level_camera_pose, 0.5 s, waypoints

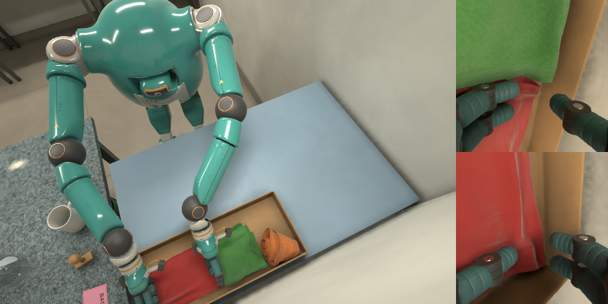R -258 798 -101, 30 66 -69, 27 -75 -61, 27, tips 0 -21 144, 12 23 146, -12 23 147. L -74 796 -20, 23 66 -72, 37 -74 -56, 28, tips 0 24 145, 12 -19 145, -12 -23 146. Base. Camera 833, -5 89 45, 100 5 0
R435700225530566431527425439027t500500500i500500500m500500500 L482699245523566428537426444028t500500500i500500500m500500500 B500500500

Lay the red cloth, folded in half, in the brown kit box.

R436700223530566431527425439035t500492502i500501500 L482700244523566428537426444036i500483503m500501500
